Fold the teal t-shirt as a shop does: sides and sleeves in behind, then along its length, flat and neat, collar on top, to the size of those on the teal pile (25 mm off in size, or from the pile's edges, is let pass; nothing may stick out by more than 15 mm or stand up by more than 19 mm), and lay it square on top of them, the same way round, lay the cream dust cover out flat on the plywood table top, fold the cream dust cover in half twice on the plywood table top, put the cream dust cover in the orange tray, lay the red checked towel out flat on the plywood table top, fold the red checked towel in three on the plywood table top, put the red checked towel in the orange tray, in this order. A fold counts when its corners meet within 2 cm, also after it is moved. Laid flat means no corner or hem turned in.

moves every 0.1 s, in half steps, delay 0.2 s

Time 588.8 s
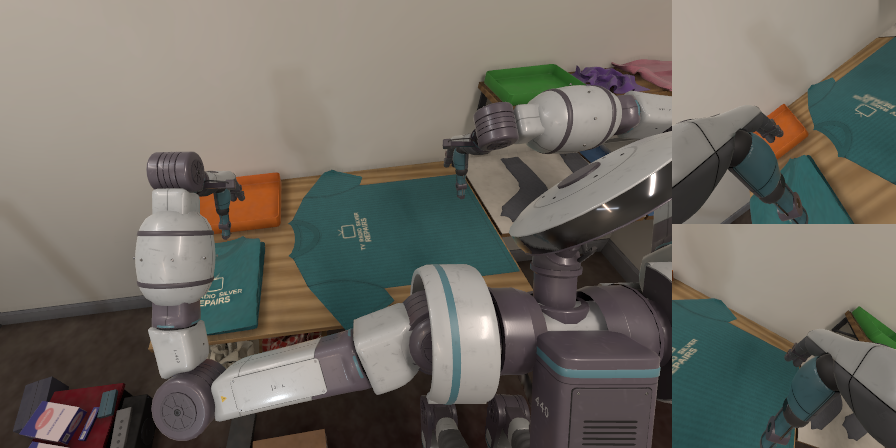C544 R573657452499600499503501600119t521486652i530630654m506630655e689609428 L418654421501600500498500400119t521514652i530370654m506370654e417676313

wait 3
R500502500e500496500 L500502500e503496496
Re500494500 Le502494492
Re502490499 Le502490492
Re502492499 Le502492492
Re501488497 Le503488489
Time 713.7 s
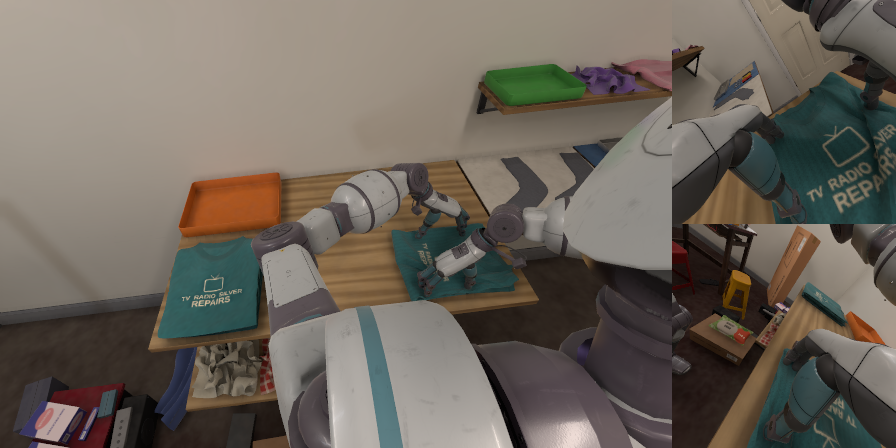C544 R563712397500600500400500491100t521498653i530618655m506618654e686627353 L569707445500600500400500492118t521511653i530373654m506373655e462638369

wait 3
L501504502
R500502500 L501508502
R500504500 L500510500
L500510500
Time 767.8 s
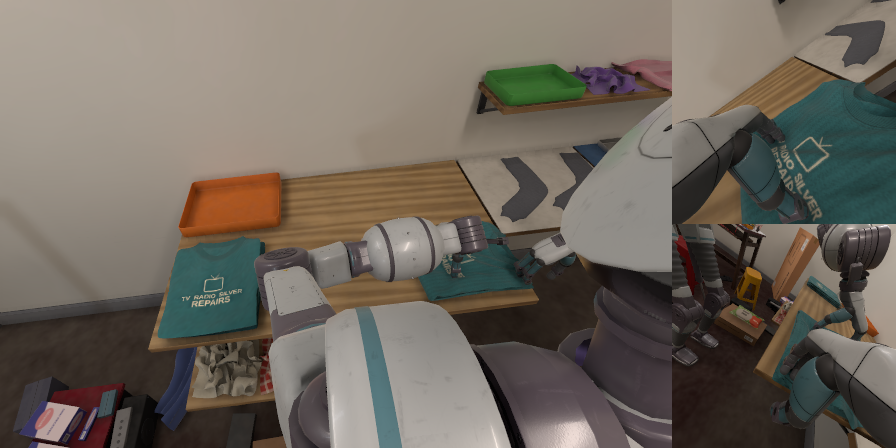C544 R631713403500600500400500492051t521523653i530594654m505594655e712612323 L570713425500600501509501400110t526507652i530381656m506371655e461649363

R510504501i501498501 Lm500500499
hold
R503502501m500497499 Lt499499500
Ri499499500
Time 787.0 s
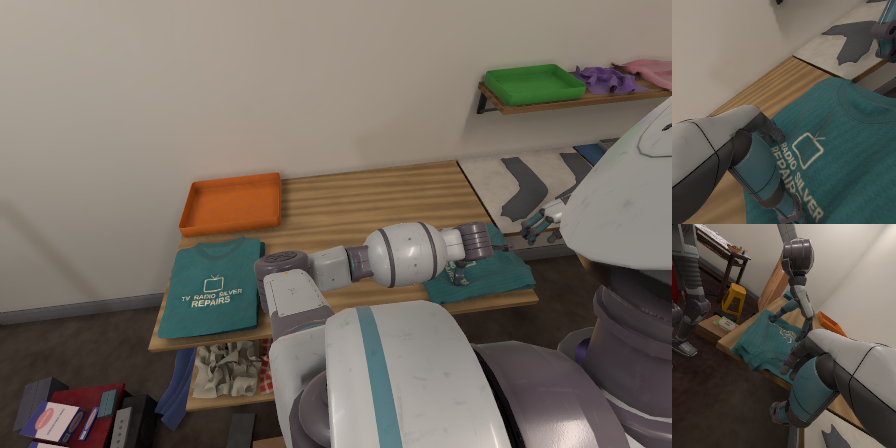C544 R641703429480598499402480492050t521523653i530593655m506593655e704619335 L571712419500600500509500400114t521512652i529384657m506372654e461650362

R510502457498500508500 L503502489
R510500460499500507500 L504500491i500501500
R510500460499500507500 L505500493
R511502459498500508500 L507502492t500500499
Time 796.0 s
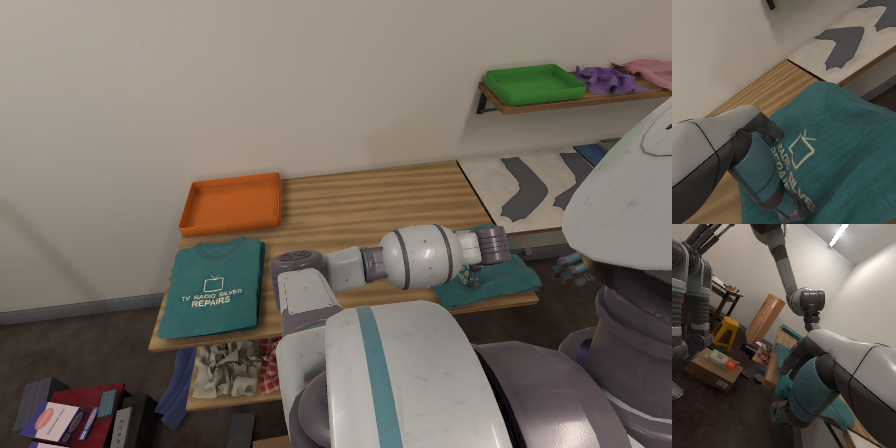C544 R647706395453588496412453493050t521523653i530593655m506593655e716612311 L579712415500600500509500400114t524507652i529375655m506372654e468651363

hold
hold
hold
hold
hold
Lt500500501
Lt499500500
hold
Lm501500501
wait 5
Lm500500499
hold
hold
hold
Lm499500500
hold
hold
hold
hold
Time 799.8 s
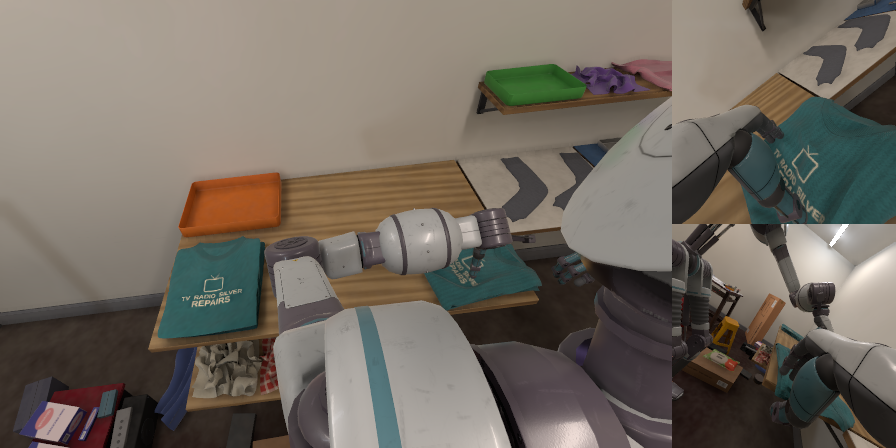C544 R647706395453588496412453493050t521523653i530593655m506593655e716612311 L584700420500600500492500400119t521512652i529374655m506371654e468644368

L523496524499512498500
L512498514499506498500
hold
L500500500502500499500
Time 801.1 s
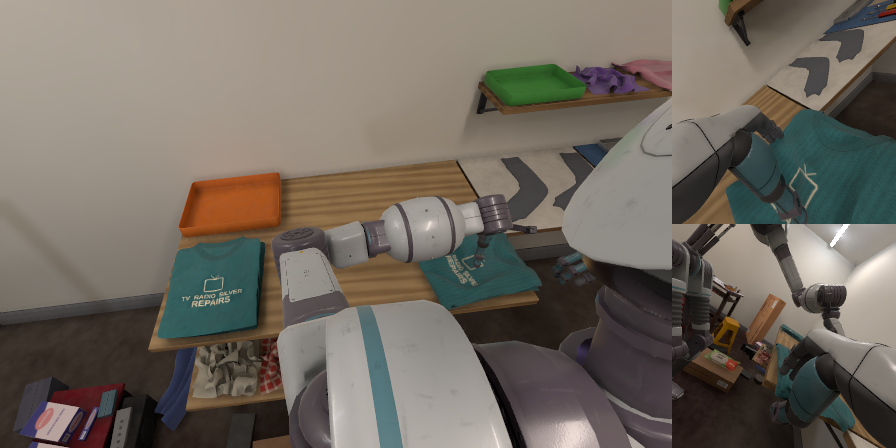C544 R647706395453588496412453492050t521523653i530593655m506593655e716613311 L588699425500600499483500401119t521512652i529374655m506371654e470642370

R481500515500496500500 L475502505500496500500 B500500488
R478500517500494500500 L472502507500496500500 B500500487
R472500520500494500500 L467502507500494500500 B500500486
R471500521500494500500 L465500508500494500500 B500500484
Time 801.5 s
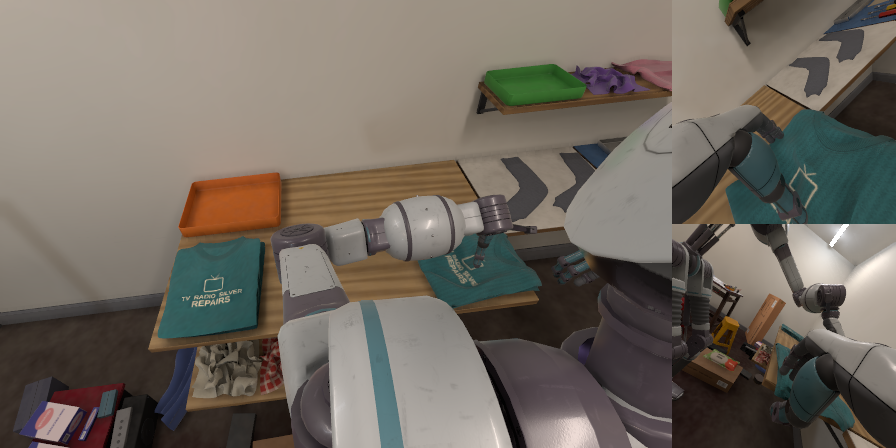C544 R647706395453588496412453493050t521523653i530593655m506593655e715616309 L589699425500600500482500402119t521512652i529374655m506371654e470641372

R467502523500494500500 L461498508500492500500 B500500482
R467502523500492500500 L458498510500492500500 B500500481
R464500525500492500500 L457500508500492500500e467492494 B500500480
R463498528500492500500 L453502510498492501500 B500500479
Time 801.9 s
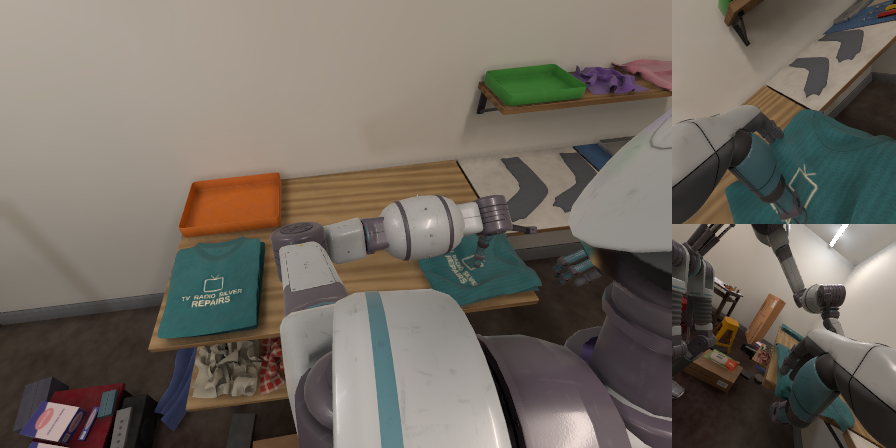C544 R647706395453588496412453493050t521523653i530593655m506593655e714621306 L589699425500600500483500401119t521512652i529374655m506371654e470641374

R459500530500492500500 L451500511498492501500 B500500478
R458502531500492500500e480518541 L449500511500492500500 B500500477
R456500532500490500500e479516544 L447500512500490500500 B500500476
R456500532502490499500e479518544 L444500511500490500500 B500500475
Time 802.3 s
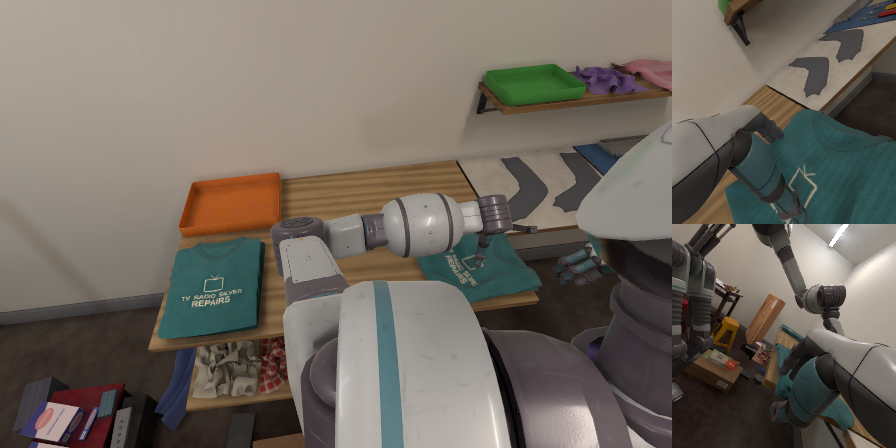C544 R647706395453588496412453493050t521523653i530593655m506593655e713625304 L589699425500600499482499402119t521512652i529374655m506371654e469640378

R454500533500490500500e476520543 L444500511500490500500 B500500475
R454500533500490500500 L444500511500490500500 B500500474
R452498534500490500500 L443498513500490500500 B500500474
R452502534500490500500 L442502512498490501500e457492490 B500500474
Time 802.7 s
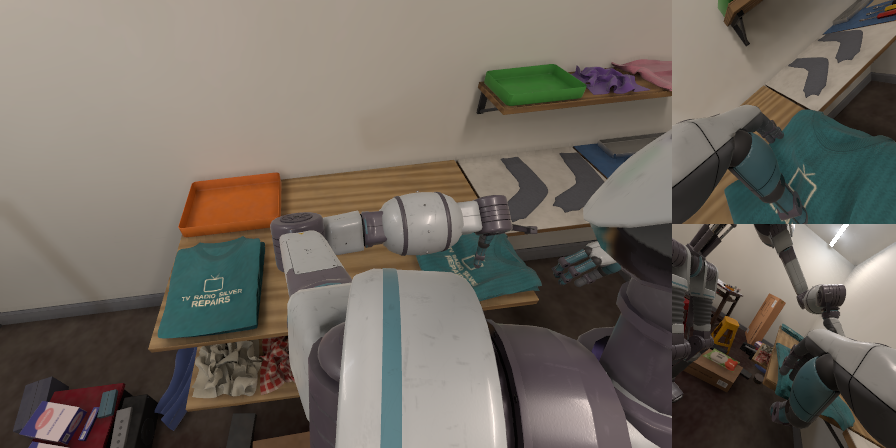C544 R647706395453588496412453493050t521523653i530593655m506593655e711629302 L589699425501600500482500402119t521512652i529374655m506371654e469640381

R452500534500490500500 L442502512499490503500e458490491 B500500474
R452500534500490500500 L442500512500490500500e457490490 B500500474
R455500534500490500500 L442500512500490500500e455494486 B500500474
R454500533500490500500 L442500512500490500500e456494488 B500500474
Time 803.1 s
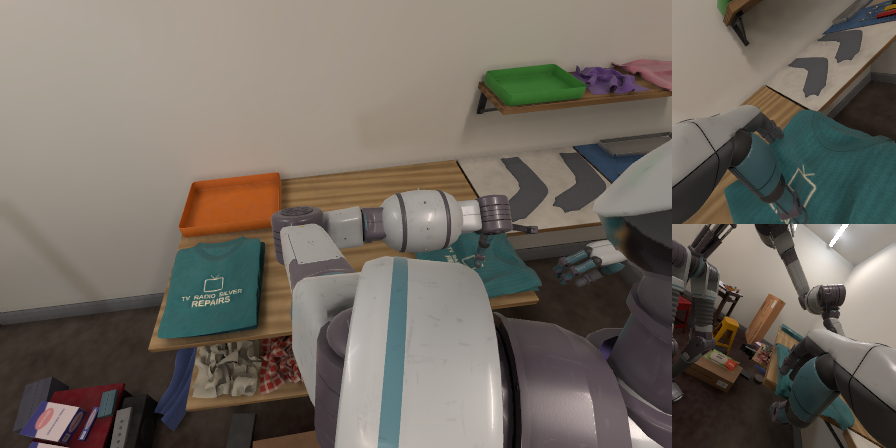C544 R647706394453588496412453493050t521523653i530593655m506593655e709633300 L589699425500600499482499402119t521512652i529374655m506371654e469638386

R454500533502490499500 L445500512500490500500e459492489 B500500474
R454502533502492499500 L445500512500490500500e459492489 B500500475
R456500532500492500500 L449498511500490500500e459492489 B500500476
R458500528500492500500 L449500511500490500500 B500500477
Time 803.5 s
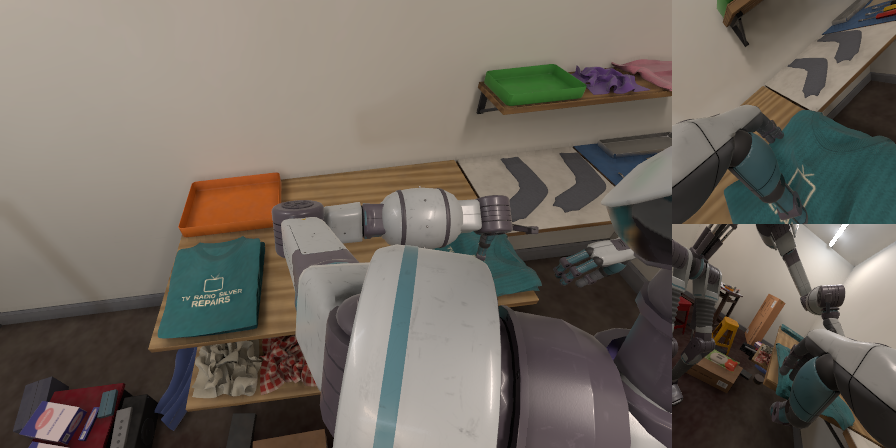C544 R648706394453588497412453493050t521523653i530593655m506593655e707635298 L590700425501600499482500402119t521512652i529374655m506371654e469637389

R459500530500490500500 L450502510500492500500 B500500478
R462498530500492500500 L453500510500492500500 B500500479
R463500528500492500500e480502541 L455502509499492503500 B500500480
R468502525500494500500 L459500509499492503500 B500500480
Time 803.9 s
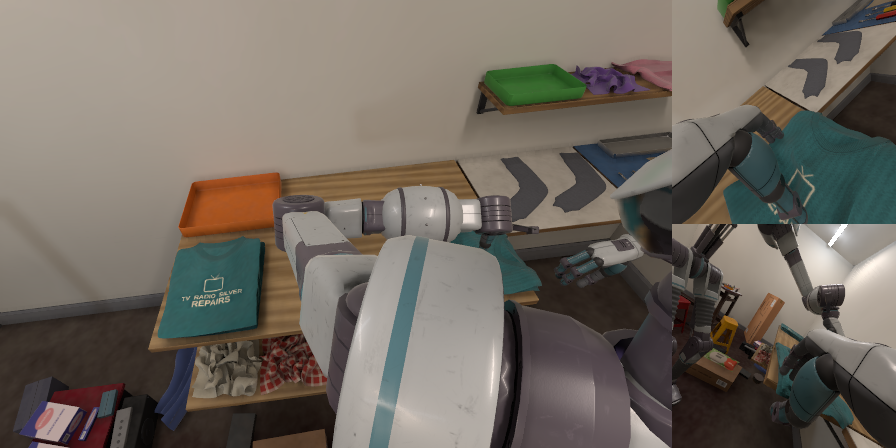C544 R648706394453588496412453493050t521523653i530593655m506593655e704638297 L590699425501600500482500402119t521512652i529374655m506371654e468636392

R469500522500492500500 L462498510500494500500 B500500482
R471502518500494500500 L465500508500494500500e471490493 B500500484
R474500519500494500500 L467500507500494500500e475488496 B500500485
R476498518500496500500 L472500507500494500500 B500500486
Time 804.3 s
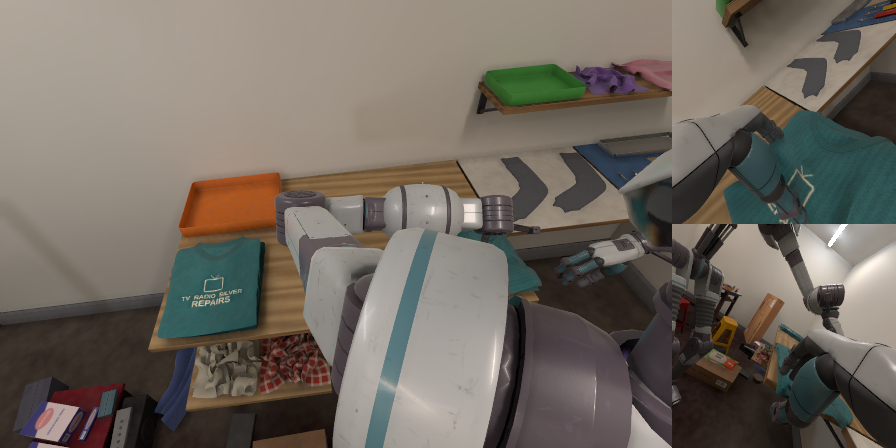C544 R648706394453588496412452493050t521523653i530593655m506593655e702638296 L590700425500600499481500402119t521512652i529374655m506371654e469634395

R479500516500496500500 L475502505 B500500488
R483500514500496500500 L478500506500496500500 B500500490
R486500512 L481498504 B500500492
R489500509499498498500 L486500503500498500500 B500500493
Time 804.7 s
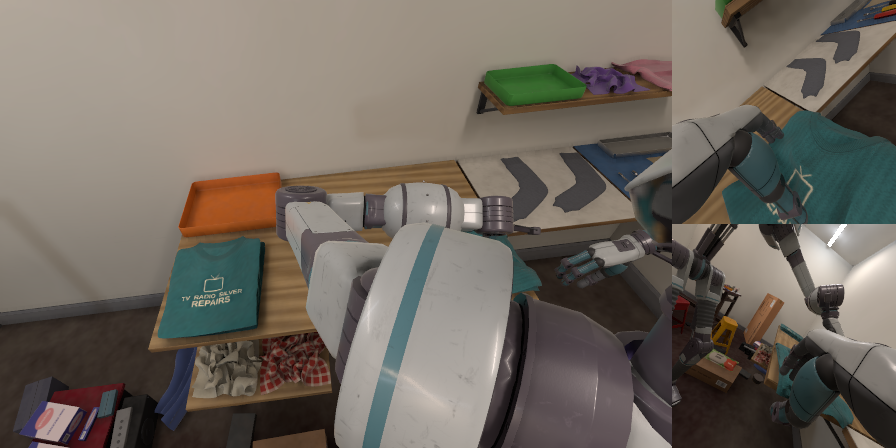C544 R649706394453588497412452494050t521523653i530593655m506593655e700639296 L591699425500600500481500402119t521512652i529374655m506371654e469633397

R491500505 L489500501500498500500 B500500495
R495498503502498499500 L494500501
hold
R498500501
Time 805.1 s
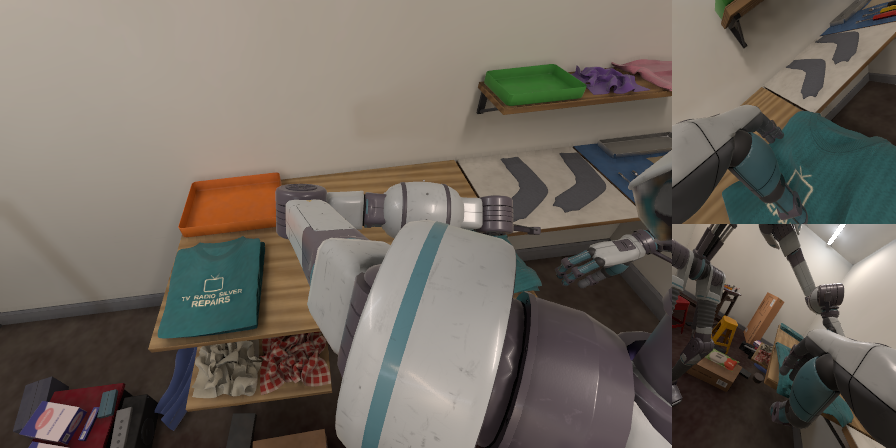C544 R649706394453588497412453494050t521523653i530593655m506593655e700639295 L591699424500600500481500402119t521512652i529374655m506371654e470633397

hold
hold
hold
R502502503499500503500t500496500i500504500m500503500 L503500505500504500500t500497501i500501500m500504501
R502506508500500504500t500494500i500506500m500506500 L509500511500510500500t500494501i500505500m500508500
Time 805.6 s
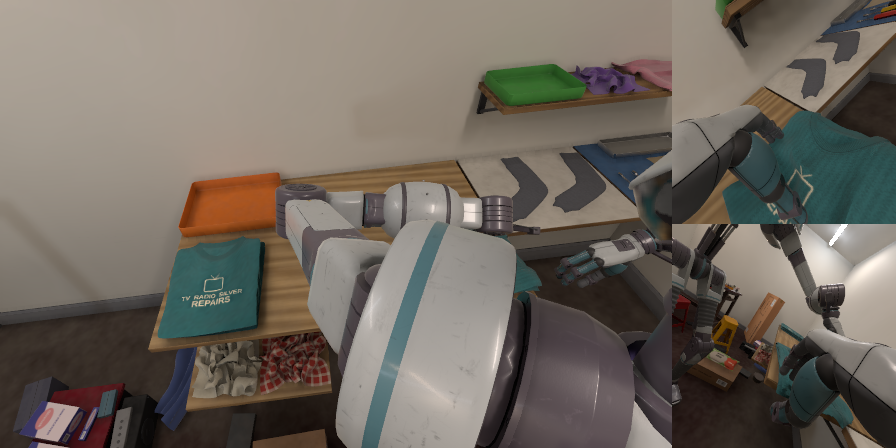C544 R648706394453588497412453493050t521523653i530593655m506593655e700640296 L591699425500600500481500402119t521512652i529374655m506371654e469633397

R503510514499498507500i500506500 L513500520500516500500t500491500i500507499m500511500
R504512519499498510500 L517500527500522500500t500490500i501505498m500511500
R503514521497498515500 L520500532500528500500t500490500m500511500
R503518521497498515500 L522500536500532500500t500490500i500504499m500511500
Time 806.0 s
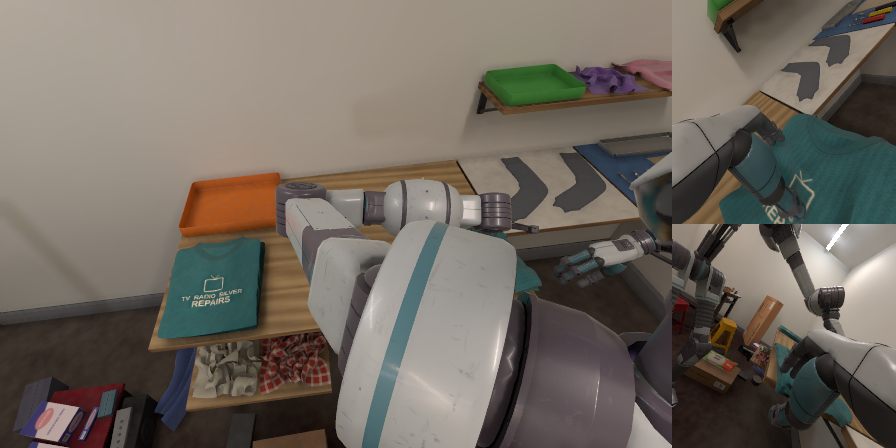C544 R649707396449586496415449493061t521517653i530599655m506599655e697642299 L593699428500600500471500404099t522503653i529384656m506382654e470631398

R501520522498498517500 L524500535498534501500t500489500i500507500m500511500
R500520521500498516500 L523500533497534499500t500489500i500510500m500511500e504478511
R499520519497498515500 L521502529499532498500t500489500i500510500m500511500e504478511
R498518517497498515500 L520504528501532497500t500490500i500510500m499510500
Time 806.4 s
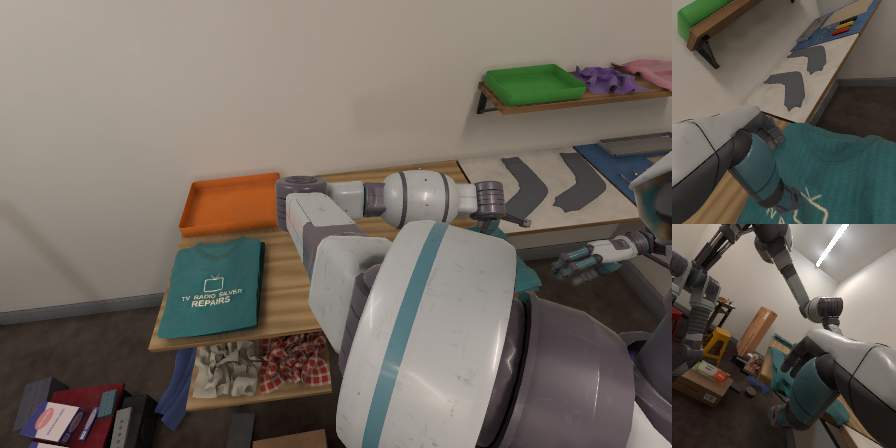C544 R649711400438579495422438492061t521517653i530599655m506599655e688646308 L598700435498600499450498414076t522490653i530391654m506396654e471628400

R494516515497500515500 L519504526501532497500t500491500i500511500m499505500
R491518512500500516500 L519506526500534500500t500502500i500501500m499500500
R485520511499500514500 L518508524500534500500t500493499i500506499m500504499
R481518511497500515500 L517508522499532498500t500501500i500501500m500502500
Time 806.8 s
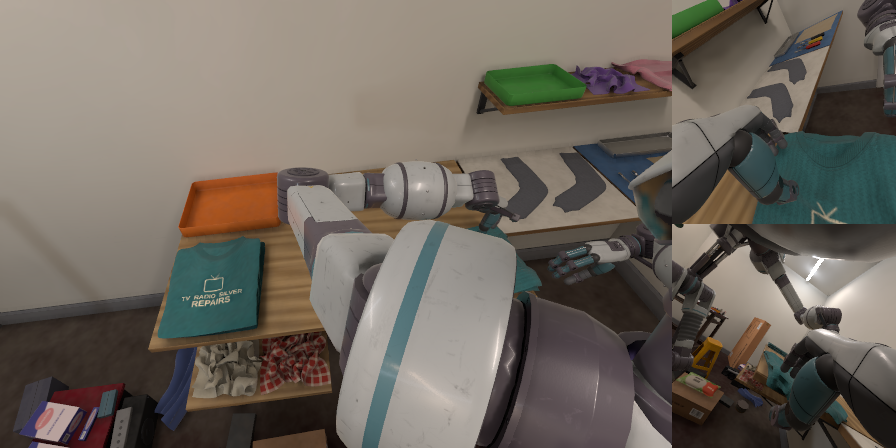C544 R647714403430571493430429493061t521517653i530599655m506599655e679649317 L602701440498600499431498428056t522480653i530403654m505405654e472624402

R480516509497500515500 L513508520499528498500t500497500i500505500
R481514506498500513500 L513508518499526498500t500491499i500506500m500503500
R484510504500498509500 L510506513500520500500t501477496i500514498m501508498
R489506501498498505500 L507506508500514500500t499500500i500500501m500499500
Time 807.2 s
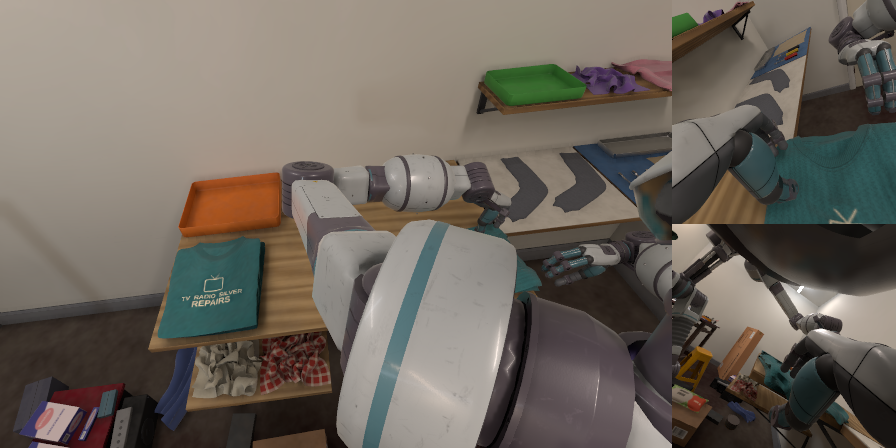C544 R643717405422562493438422494062t521517653i530599655m506599655e668651326 L605702445498600499417498444050t522477653i530407654m505407654e475622404

R494502501499500503500 Lt500508501i500496501
hold
hold
hold
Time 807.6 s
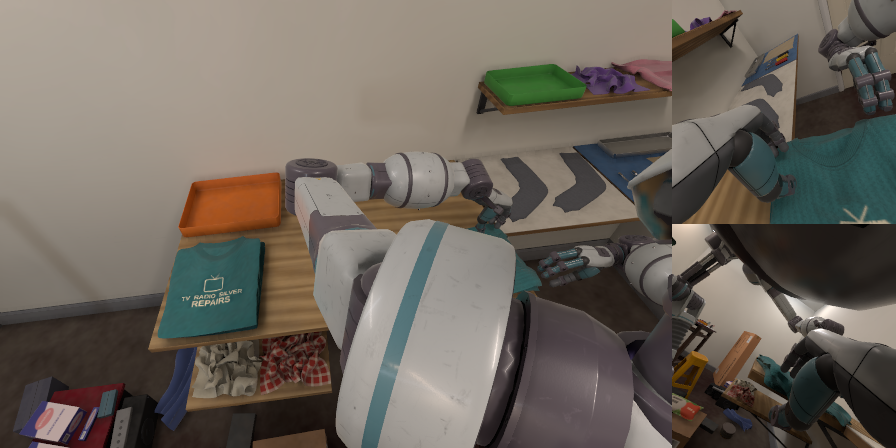C544 R642718405420560492440420494062t521517653i530599655m506599655e663651329 L606703446498600499414498449048t521476653i530408655m505407654e476622404

R493500499501500497500t500499500m500501500 L492504502500502500500e496492500
R485500497500500496500t500495500i500504500m500504500 L486506503500504500500
R476498495501500493500t500493500i500506500m500506500 L479508507500506500500
R470500492502500492500 L475512505500506500500
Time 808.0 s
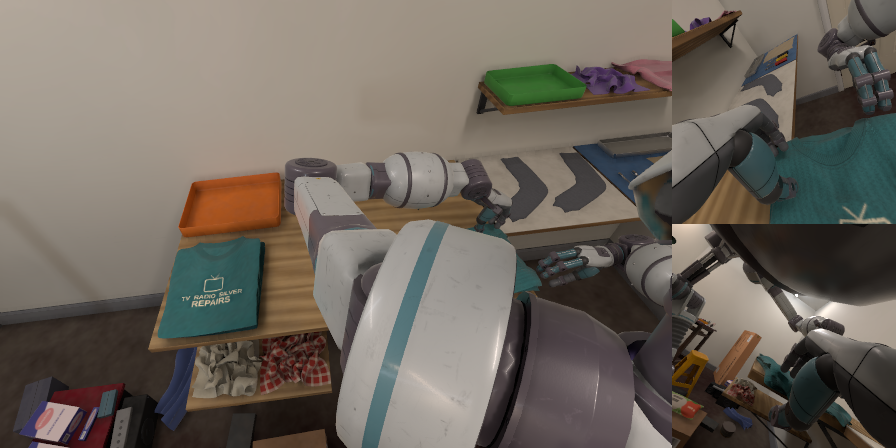C544 R640717405422562492439421494064t521516653i530600655m506601655e666651326 L604704446498600499413498450050t522477653i530407655m505407654e475620404

R461498492502500492500i500503500e541510454 L474512507500506500500
R454498491e531508462 L478510510501508497500
R448500493501500497500 L484508512499508498500
R448504493 L484510509500506500500
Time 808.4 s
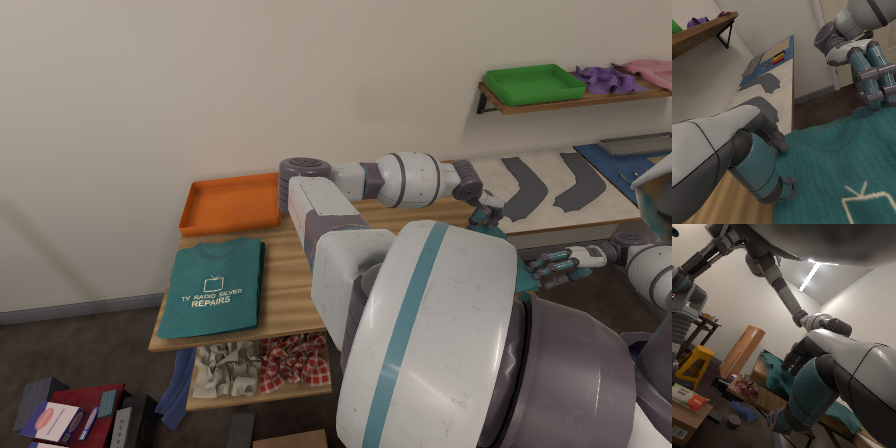C544 R633717404425566492434425493074t521510653i530605655m506605655e674653317 L600706447499600500411499455050t522477653i530407655m505407654e472620403

R451504495 L491506508500506500500
R460506495 L492510507500506500500
R472510495500500500500 L496514505
R483512498m500501500 L498518501500502500500
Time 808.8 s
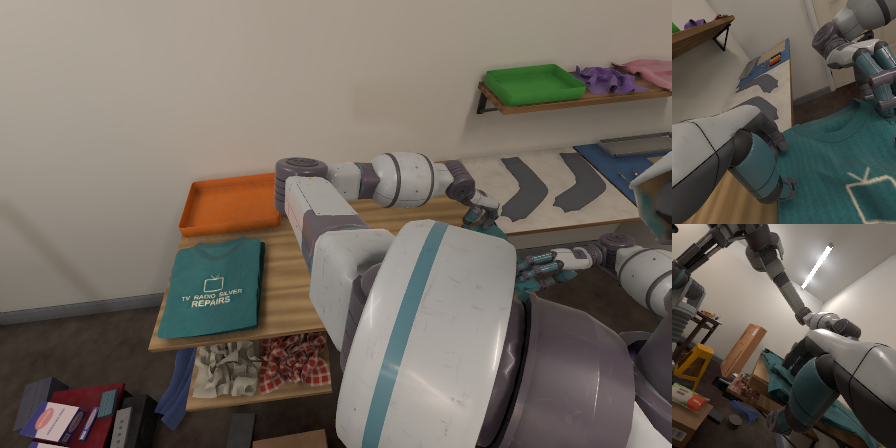C544 R623718402426567492434425493074t521510653i530605655m506605655e675656313 L597707449499600499409499459050t522477653i530407655m505407654e471620403

R493516499 L500518500500502500500
R497518499 L500516500
R500514500 L500510500
hold
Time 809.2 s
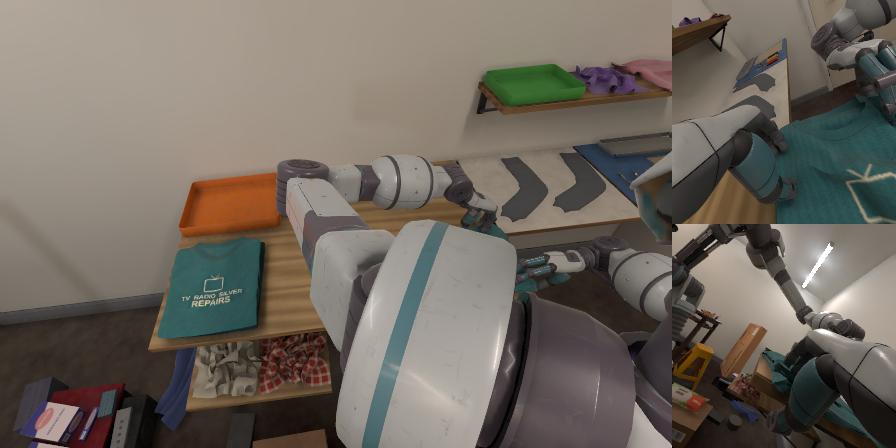C544 R621721402426566492434425493075t521510653i530606655m506606655e673658314 L597711449499600499408499460050t522477653i530407655m505407654e472621403

hold
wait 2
Rm500499500
hold
hold
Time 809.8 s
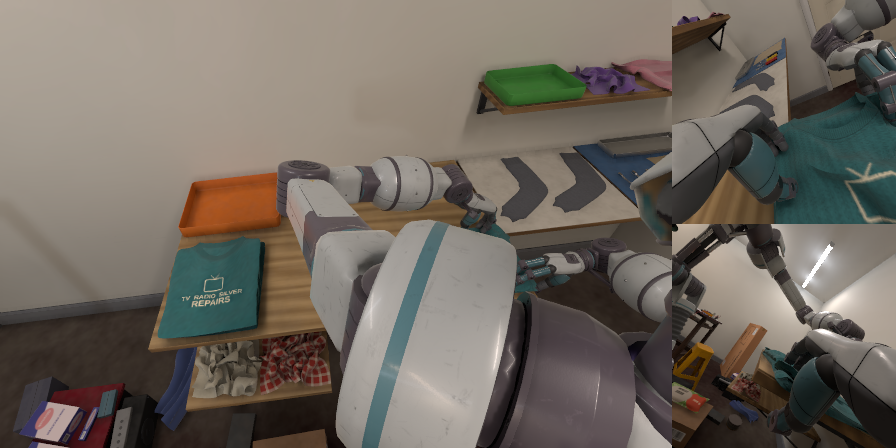C544 R621722402426566492434425493075t521510653i530606654m506606654e672658314 L597711449499600499408499460050t522477653i530407655m505407654e472621403

hold
hold
Rm500498499
Ri500498499
Rm500498500
hold
hold
hold
Ri500499501
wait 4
R501502502i499498500
R503500501501500497500
R507500501
R513498502501502497500
R517498502499502498500i500498500
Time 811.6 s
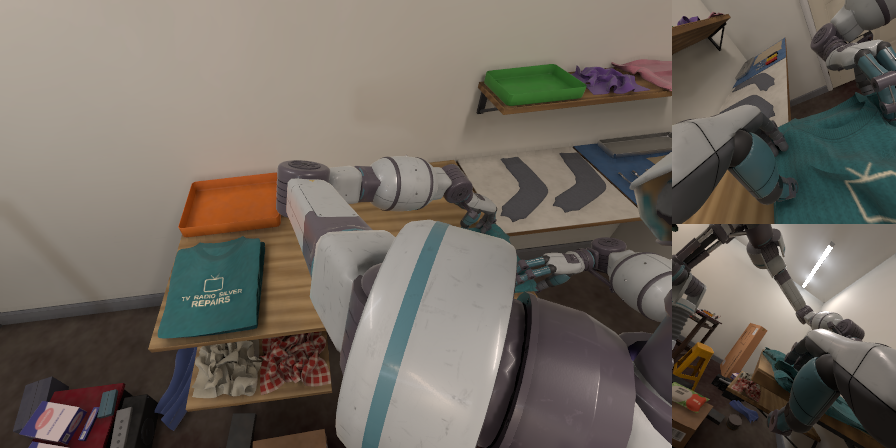C544 R622721402426567493434426493075t521510653i529606655m506606654e673658314 L597711449499600499408499460050t522477653i530407655m505407654e472621403

R517496502
R518496499i501498500
R518496499
R519498501m501499500
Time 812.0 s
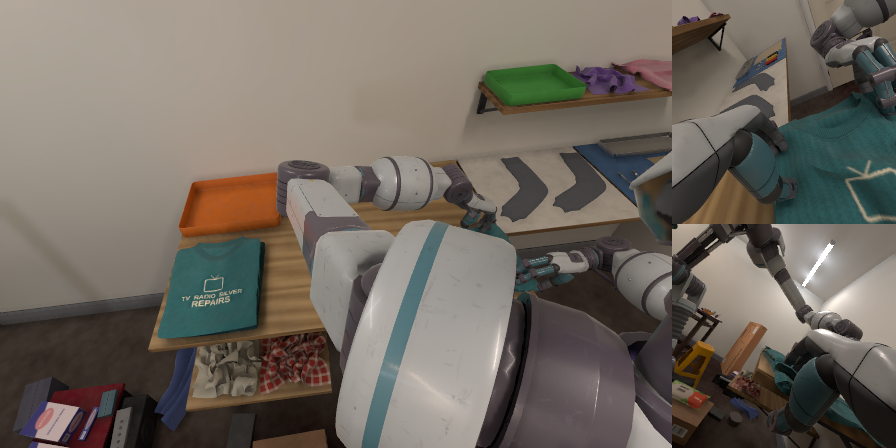C544 R625721402426567493433426494075t521510653i529605655m506606654e674657314 L597711449499600499408499460050t522477653i530407655m505407654e472621403

R517500502i500500501
R517502502i500501500e501490511
R517502502
R517500502
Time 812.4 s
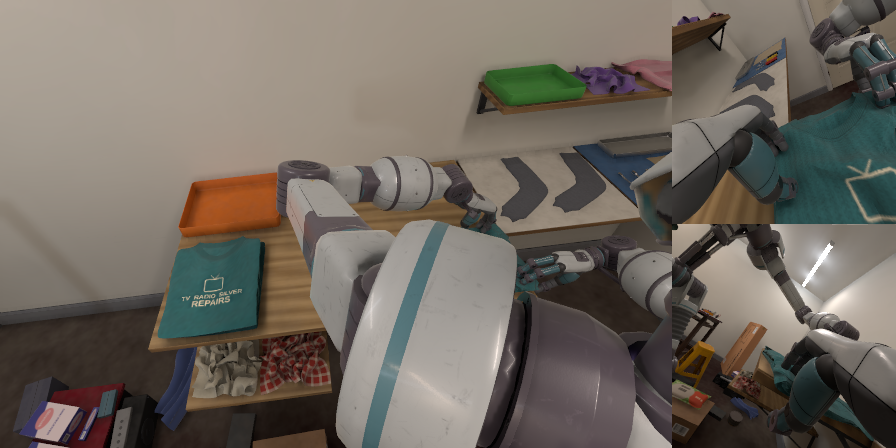C544 R628721402426567493433426494074t521510653i530605655m507605654e674656315 L597711449499600499408499460050t522477653i530407655m505407654e472621403

R514502501m499500500
R510500501
R507500501m499501500
hold
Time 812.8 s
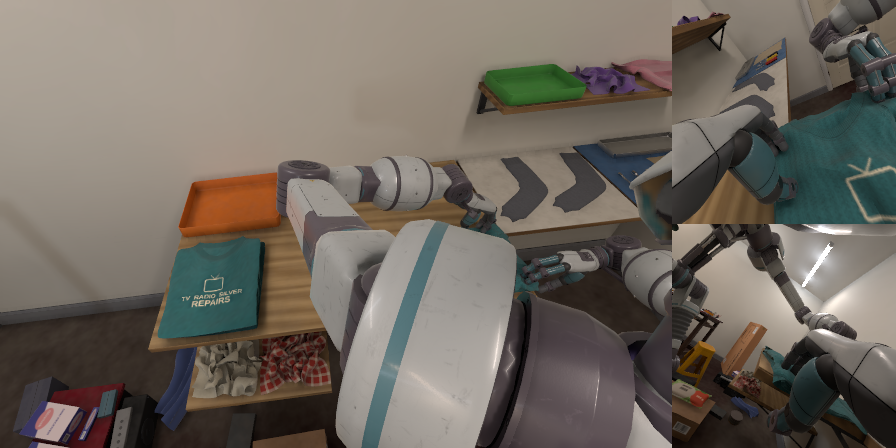C544 R632721403426567493433426494075t521510653i530605655m506605654e674655316 L597711449499600499408499460050t522477653i530407655m505407654e472621403

hold
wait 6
R502502499 L500504500
R502504499 L502506499
R503506496498498501500 L502506495
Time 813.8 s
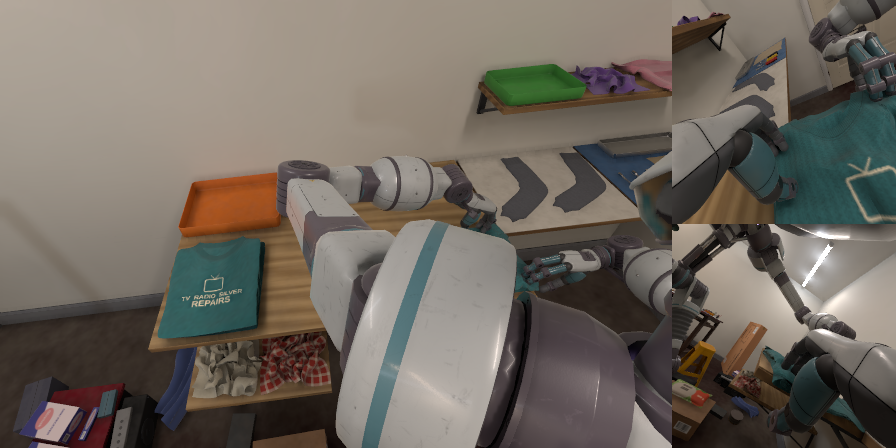C544 R632721403427567493433426494075t521510653i530605655m506606654e674655316 L597711449499600499408499460050t522477653i530407655m505407654e472621403

R502504492 L504504491501502502500
R502502487 L506504485501504502500
R505502484 L509502483500504500500
R504500482 L510500481500504500500
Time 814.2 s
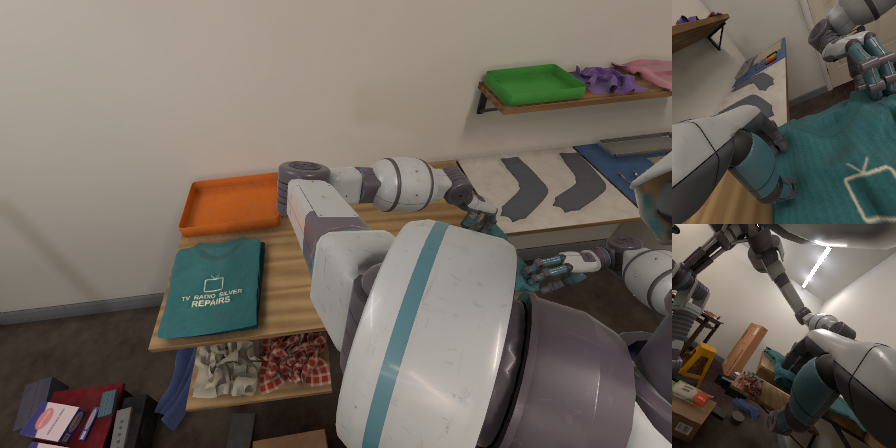C544 R633721402426567492433426493075t521510653i530605655m505606654e674655316 L598712448498600500408498461050t522477653i530407655m505407654e472622403

R505500481 L508500482500504500500t499500500
R504500482 L508500482500506500500e505494504
R504500482m501499500 L508500482
R503500485 L512500484500504500500
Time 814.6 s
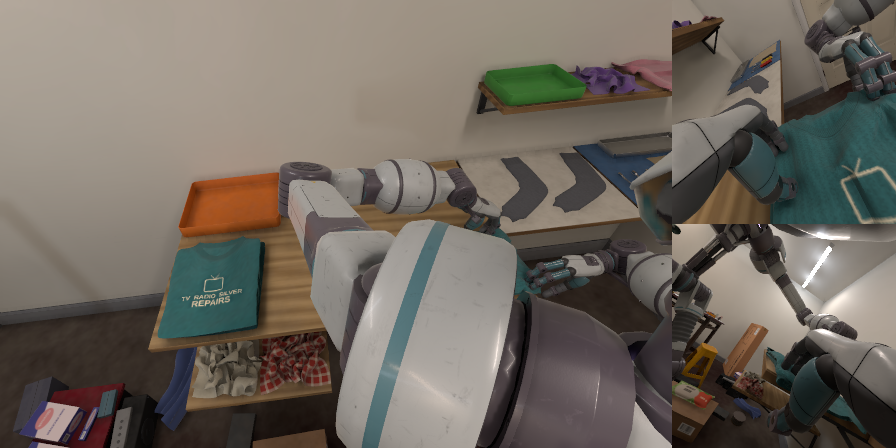C544 R633722398426567492433426494075t521510653i530605655m505606654e677656311 L599712444498600500407498463050t521477653i530407655m505407654e472622403

R505500488 L512502484498504501500
R503500494 L514500492498506501500t501500500
R505500497 L518500499
R504502500m499500500 L522502502500504500500t501500500
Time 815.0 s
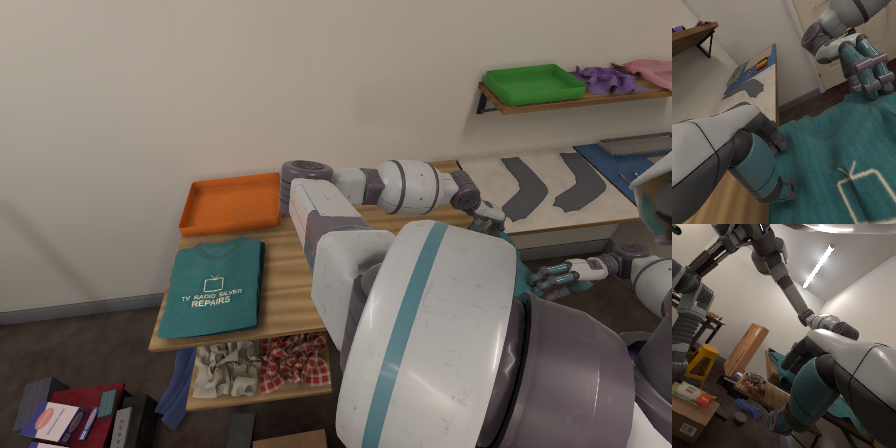C544 R634721395426567492433426493075t521510653i530605655m506606654e679656308 L602712441498600500406498467051t520477653i530407655m505407654e474622403

R506502499 L522502502500504500500t501500500
R507500501 L522500502500506500500t501499501i500499499
L520500503
R504500500 L519500501502504499500
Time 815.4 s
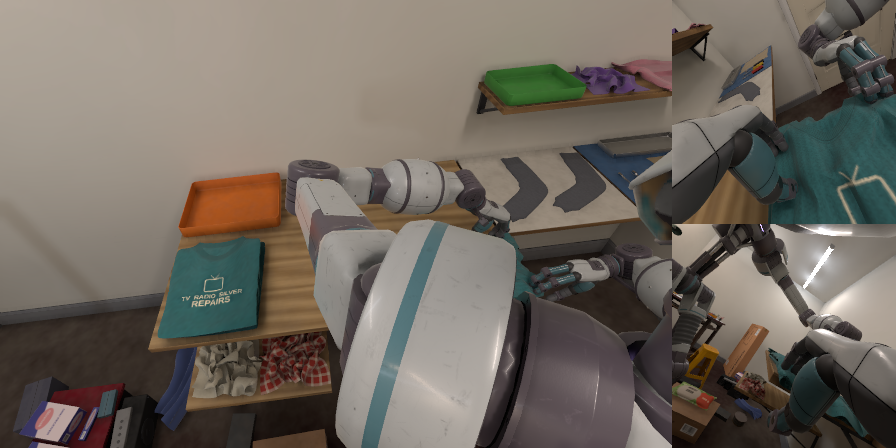C544 R635722395426567492433426493075t521510653i530605655m506606654e679656308 L606712441498600499405498470051t521478653i530407655m505407654e478622404

R504500500 L516500500
L513500502500502500500i500499501
L508500502500502500500
Lt501499499
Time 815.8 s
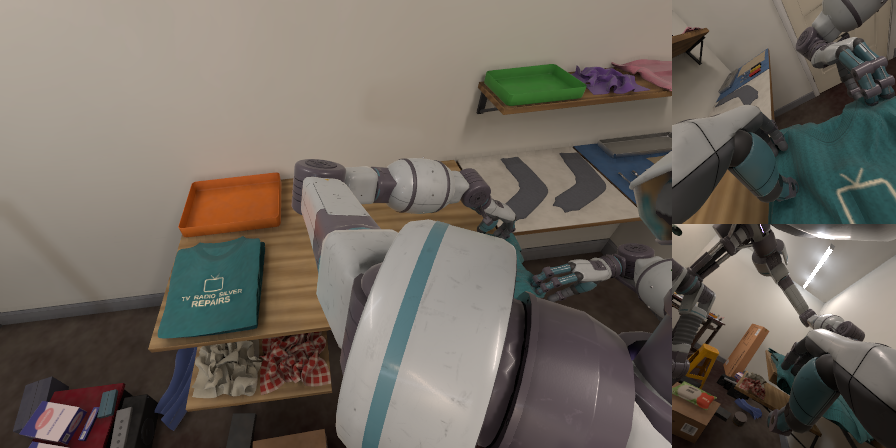C544 R636721395426567492433426494075t521510653i530605655m505606654e679656308 L609712441498600500404498472051t521477654i530407654m505407654e481623405

hold
hold
Li501500500
hold
hold
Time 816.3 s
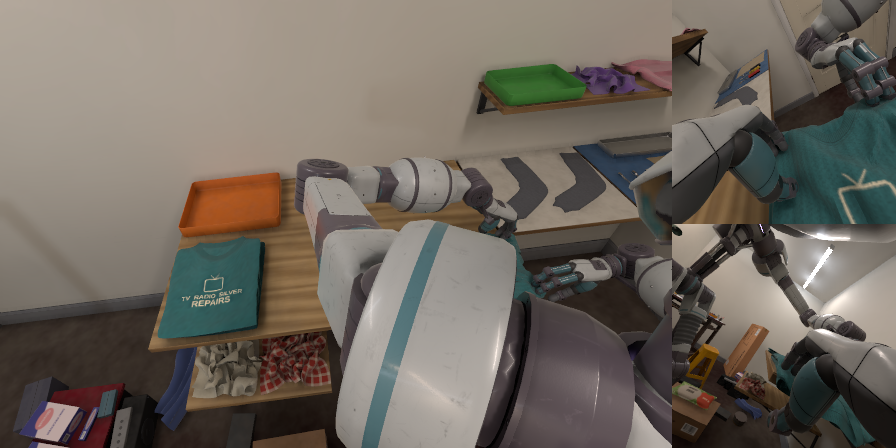C544 R636721395426567492433426493075t521510653i530605655m505606654e679656309 L610712442498600500404498473050t521477653i531407655m505407654e481623405

Lt499500500
hold
L502500499i499500500
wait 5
Lt501500500
hold
hold
hold
hold
R503496501501500502500t500498500i500503500m500503500
R505492502500500504500t500494500i500507500m500506500
R507486501499502507500t500491500i500510500m500509500
R505482502500502509500t500489500i500510500m500510500
R505486502500500512500t500489500i500510500m500511500 Li500501500
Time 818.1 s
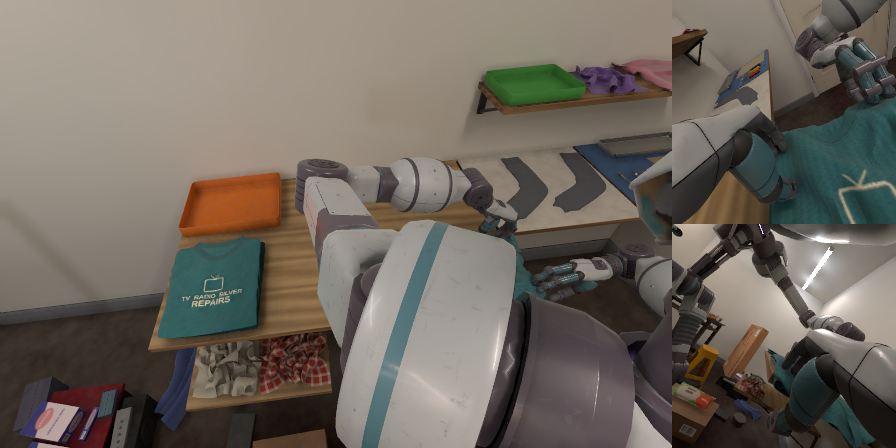C544 R637720395425566492435425493083t521506653i530610655m505610655e679656309 L610712442498600500404498473051t522477653i530407655m505407654e482623405

R503492505499500514500t500491500i500508500m500508500
R498500508497500515500
R494504510498500517500 Li500499500
R491506512498500517500
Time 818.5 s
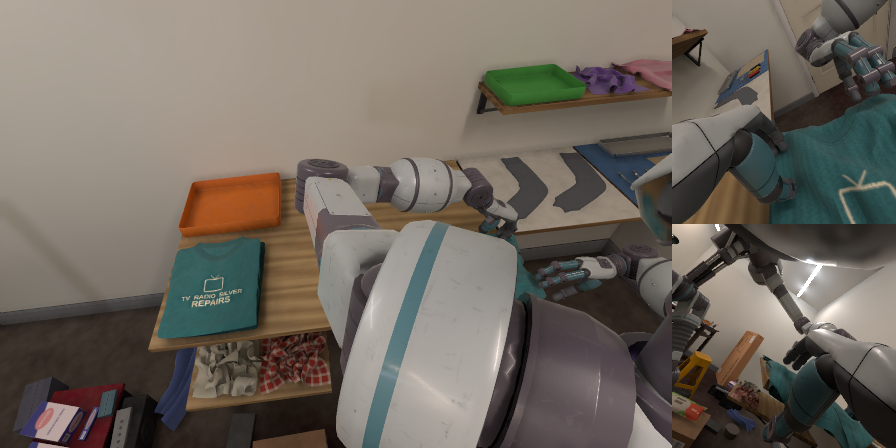C544 R638717396420559493441419494108t521493653i530623655m505622655e675657312 L610712442498600500404498473050t522477653i530408655m505407654e482623405

R487506510498500517500 Lt500500501
R483504507499500514500
R481504504499500510500
R478502501498500505500 Lt500499500
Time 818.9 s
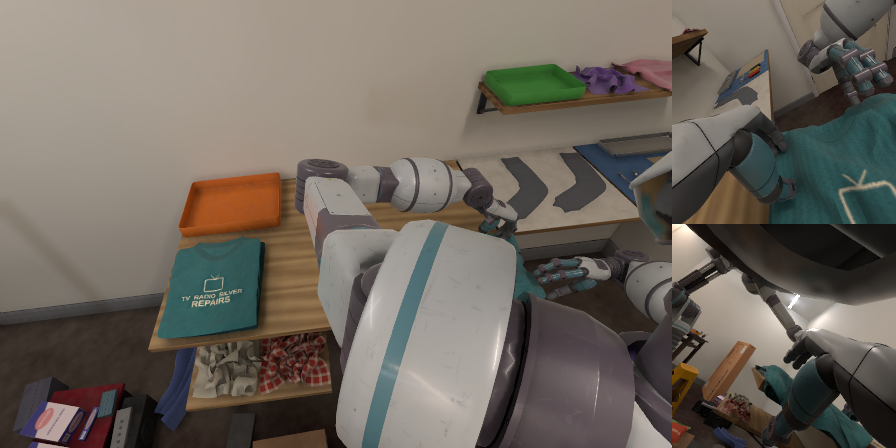C544 R635718398413548492452412495110t521492653i530623655m505623655e666659320 L610712442498600500404498473051t521478654i530407654m505407654e482623405

R474502499500500504500
R471502498
R471500498499500503500
R471498498 Lt500500499
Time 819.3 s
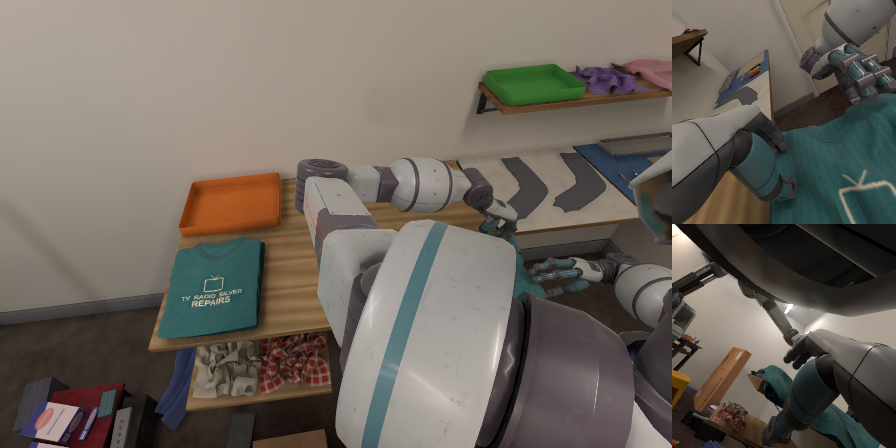C544 R630718398411544492456410495110t521492653i530623655m505623655e664661319 L610712442498600500404498473050t521477654i530407654m505407654e482623405

R469500497
R470502496
R471500498 Li501500500
R477498497
